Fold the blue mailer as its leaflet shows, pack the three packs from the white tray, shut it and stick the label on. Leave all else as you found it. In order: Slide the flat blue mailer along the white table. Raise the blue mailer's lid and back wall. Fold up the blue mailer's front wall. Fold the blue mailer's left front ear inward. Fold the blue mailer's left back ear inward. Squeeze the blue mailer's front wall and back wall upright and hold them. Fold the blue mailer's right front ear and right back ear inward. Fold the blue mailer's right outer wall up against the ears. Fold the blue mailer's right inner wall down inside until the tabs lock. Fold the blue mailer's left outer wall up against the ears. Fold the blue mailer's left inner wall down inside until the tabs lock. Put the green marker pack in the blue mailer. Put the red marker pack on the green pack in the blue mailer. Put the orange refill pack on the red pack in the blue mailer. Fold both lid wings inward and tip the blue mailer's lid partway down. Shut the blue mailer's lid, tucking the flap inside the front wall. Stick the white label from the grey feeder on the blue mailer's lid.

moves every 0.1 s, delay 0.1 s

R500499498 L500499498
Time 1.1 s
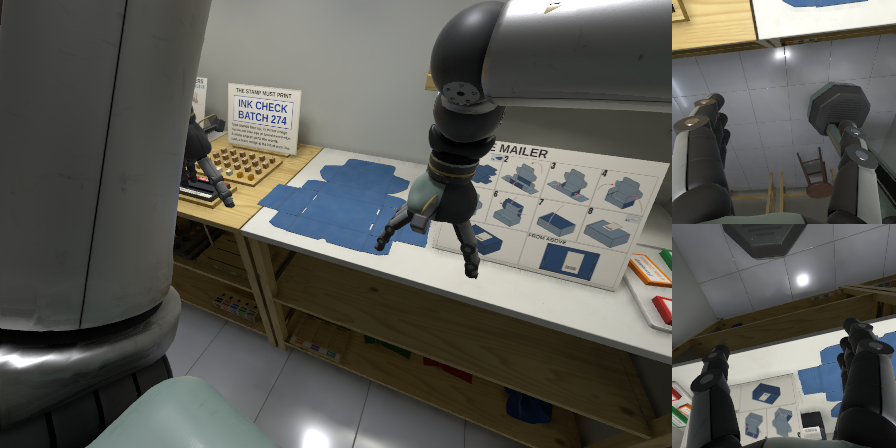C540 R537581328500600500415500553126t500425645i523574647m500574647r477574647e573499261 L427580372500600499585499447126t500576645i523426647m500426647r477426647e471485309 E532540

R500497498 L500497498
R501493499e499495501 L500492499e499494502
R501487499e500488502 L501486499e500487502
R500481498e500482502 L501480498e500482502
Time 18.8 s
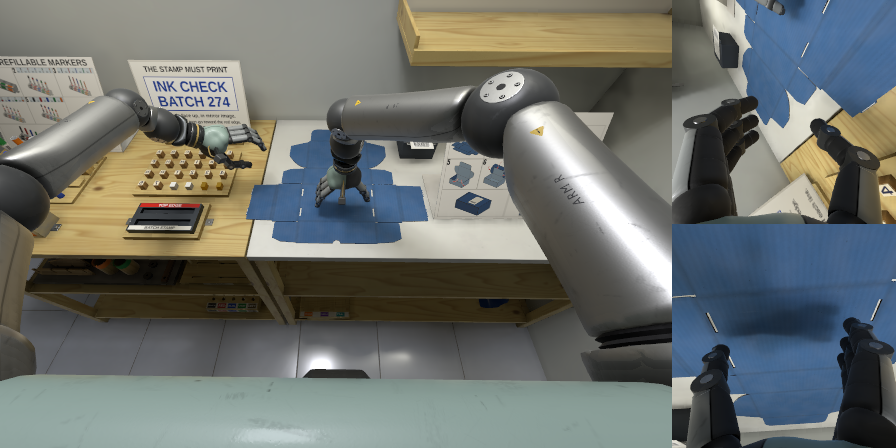C555 R505654380498599514400498501126t500425645i523574647m500574647r477574647e551547320 L437632402569564534442577472060t500541645i523462647m500462647r477462647e388567302 E501555

hold
hold
R502499498
R503498497
hold
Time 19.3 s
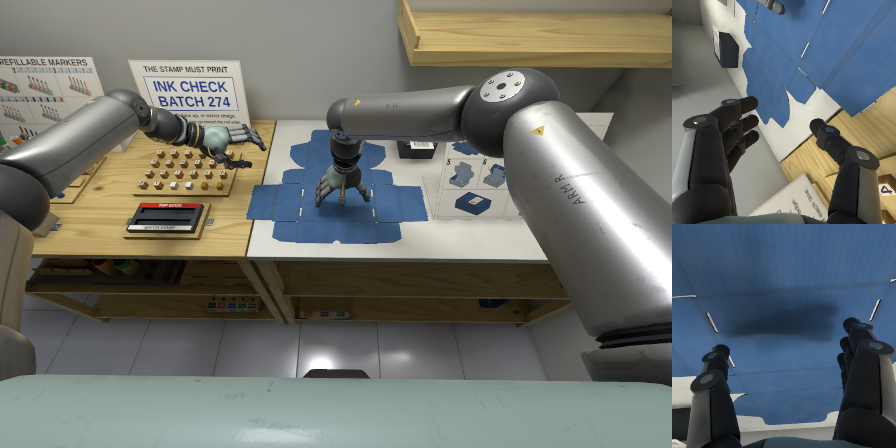C555 R505654380498599514400498501126t500425645i523574647m500574647r477574647e551547320 L437632402569564534443577472060t500540645i523462647m500462647r477462647e388567302 E501555

hold
R501499499
hold
R502505499
R502519499
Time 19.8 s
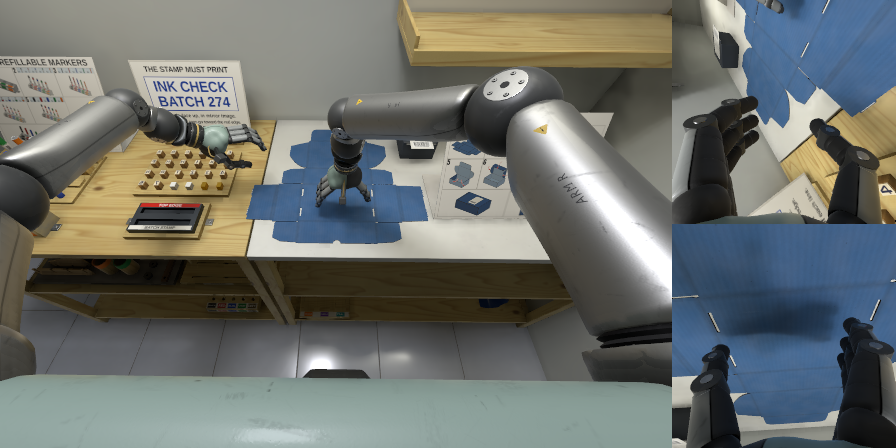C555 R505653380498599514400498501126t500425645i523574647m500574647r477574647e552547320 L437632402569564534443577472060t500540645i523462647m500462647r477462647e388567302 E501555

R502527499
R502522498
R502513498
R501506498
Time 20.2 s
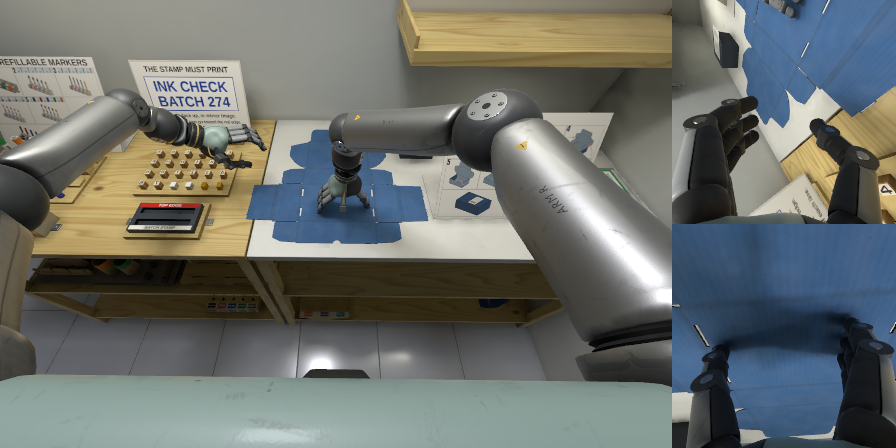C555 R506662380498599514400498501126t500424645i523574646m500574647r477574647e550554320 L437632402569564534442577472060t500540645i523462647m500462647r477462647e388567302 E501555

hold
hold
hold
R502506486499501500500 L505504499
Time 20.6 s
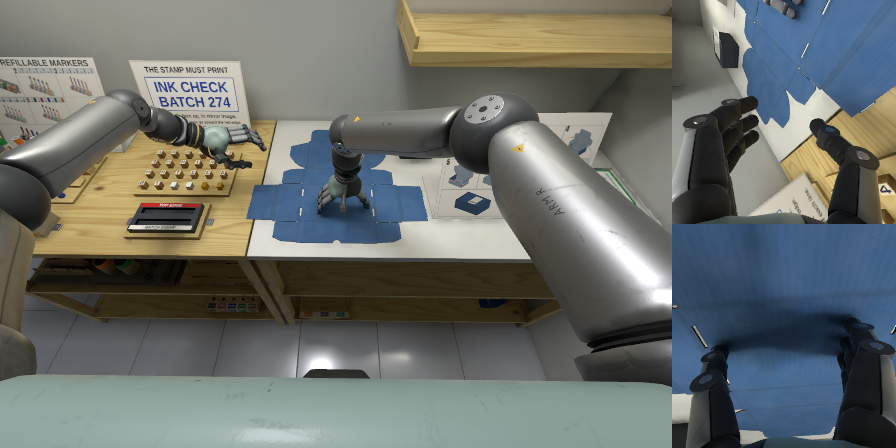C555 R505662381498599514400498501126t500424645i523574646m500574647r477574647e549554321 L437632402569564534443577472060t500540645i523462647m500462647r477462647e388567303 E501555

R501506474498501500500 L508510499
R501506468497500499500t500502501i500498501 L510512498
R501506467497500500500 L509511498
R501506466497500500500t500504502i500495502 L509510498
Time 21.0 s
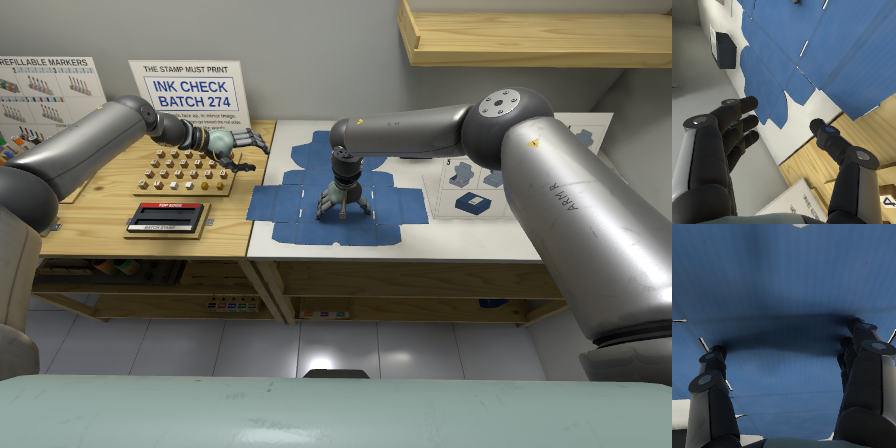C555 R505663373499599512400499501126t500422644i523578645m500574647r477574647e553552320 L440636402569564534442577472060t500540645i523462647m500462647r477462647e390569303 E501555

R501506466496500500500t500505502i500494503 L509512498
R501507467496500500500i500493503 L509512498
R501507467496500499500t500506503i500493503 L509512499
R501507466496500500500t500507503i500492503 L509512499
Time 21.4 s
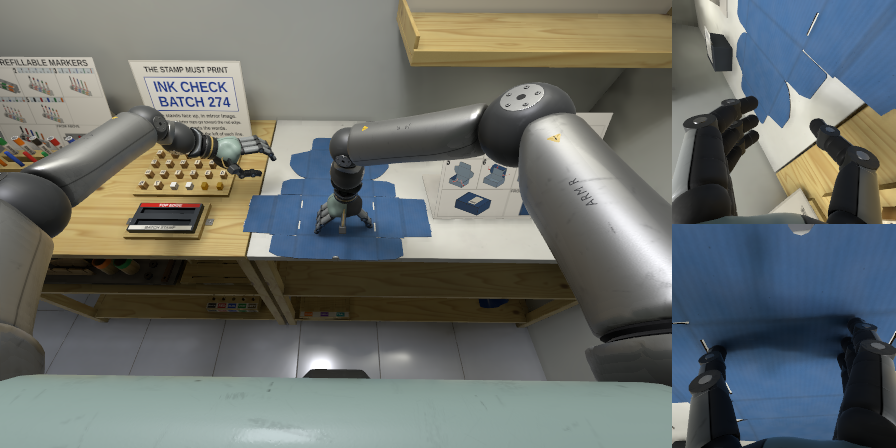C555 R505663361499600508400499501126t500422644i523578645m500575646r477574647e559551321 L443641402569564534443577472060t500540645i523462647m500462647r477462647e392572304 E501555

R502507466496500500500i500491503 L508512499
R501507465496500499500t500508503i500491503 L508511498
R500507466496500499500m500498501 L509511498
R499506467i500490504e501504500 L509512499
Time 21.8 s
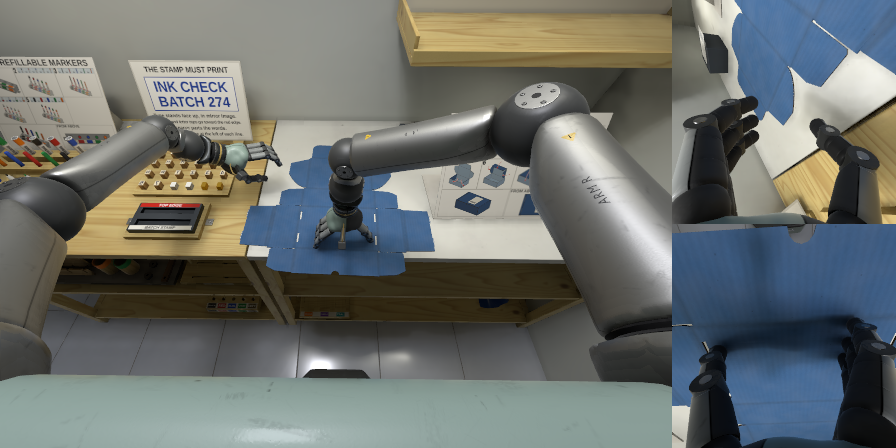C555 R505663350500600504400499502126t500422644i523577645m500575646r477574647e562551321 L446647402569564534443577472060t500540645i523462647m500462647r477462647e394575304 E501555

R498506468497500500500t500508504i500490504e500503500 L508511499
R499506478t500508504 L505506498
R501506489m500497501
Rt500509503i500491503m500497501 L501499499
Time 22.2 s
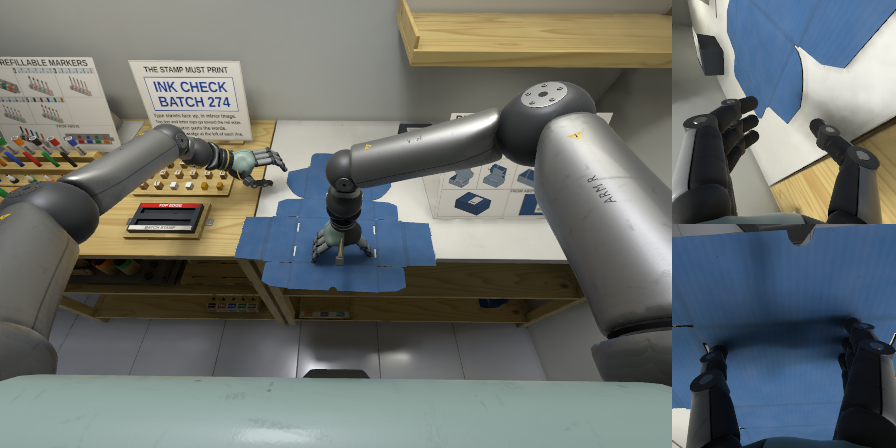C555 R503663338499600501400499502126t500422644i523574646m500575646r477574646e563551321 L449652402569564534443577472060t500540645i523462647m500462647r477462647e397578305 E501555

Rt500509503
R502504495t500510503
R502493497500500500500
R502482502503500500500i500492503m500497501
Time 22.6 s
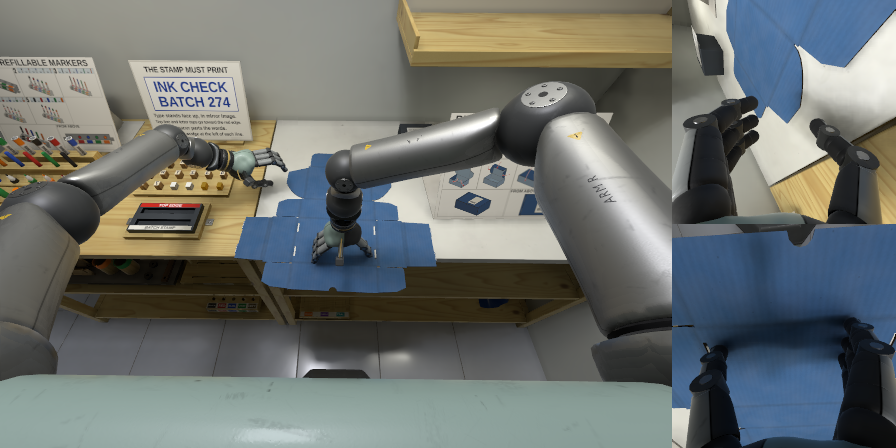C555 R504663338500600501400500502126t500424645i523574647m500575646r477575646e564551320 L449652402569564534443577472060t500540645i523462647m500462647r477462647e397578305 E501555

R501483512508501501500t500502501i500499500m500499500
R501492518511503501500t500495499i500506498m500501500
R501506512508502501500t500494498i500507498
R500514504t500495498i500506498
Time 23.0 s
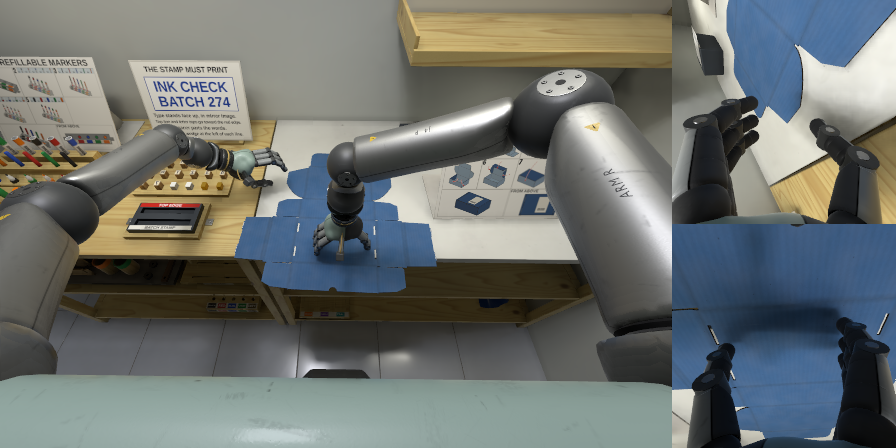C555 R504658343499599511400499504125t500430647i523568648m500572647r477574646e566548320 L449652402569564534443577472060t500540645i523462647m500462647r477462647e397578305 E501555

R501515500501500500500
R501512499
R501508498
hold
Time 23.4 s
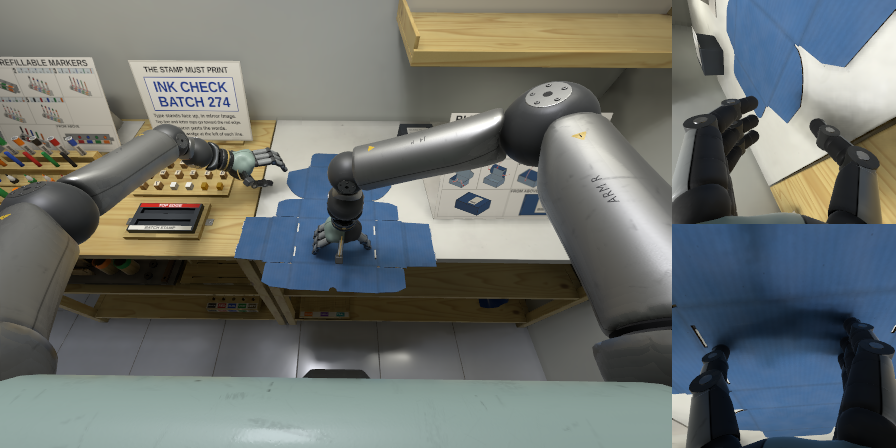C555 R504663344499599514400498505126t500424645i523574647m500574647r477574646e565551320 L449652402569564534443577472060t500540645i523462647m500462647r477462647e397578305 E501555

hold
hold
R503508495497499500500e498501500 L501499499500499501500
R504508492495499499500e497504500 L501499499
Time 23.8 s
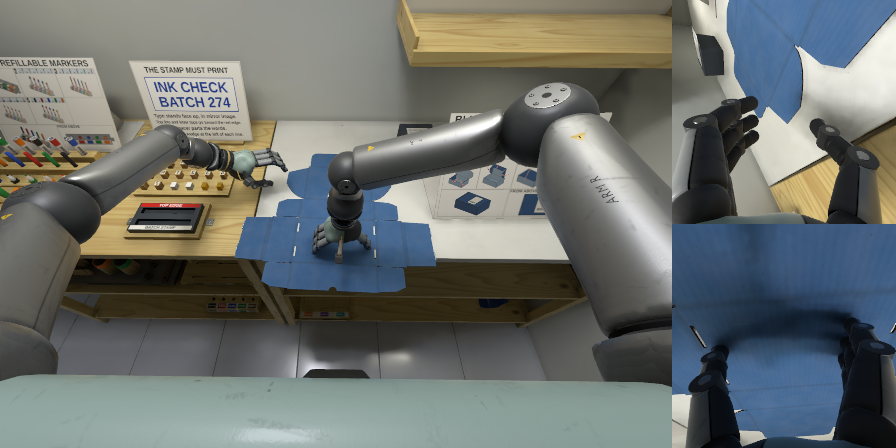C555 R503663345498599514400498504126t500424645i523574646m500574647r477574646e565551321 L449652402569564534443577472060t500540645i523462647m500462647r477462647e397578306 E501555

R505508489493499499500t500501501e498505500
R504508486493498500500e498507501
R502507483494498499500i500497502
R500506481494499500500t500502501
